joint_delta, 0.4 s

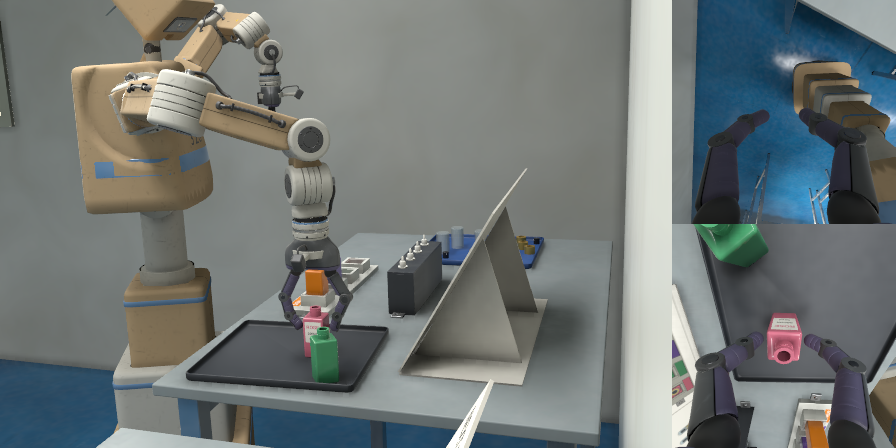R joints 107 72 -128 86 -69 6 -55, 325 -550 912, 0 0 -100, -93 37 0, 48, tips 0 -33 146, 0 32 146. L joints 153 52 -127 136 -76 35 -104, 268 332 1123, 0 0 -100, 0 -100 0, 34, tips 0 26 146, 0 -25 147. Torso joints 559. Base. Camera 284 -1819 1357, 6 97 -21, 100 -8 -5

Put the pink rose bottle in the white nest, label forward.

R500500500500500500500489t500507500i500494500 L500500500500500500500501t500500500i500500500 B500500500
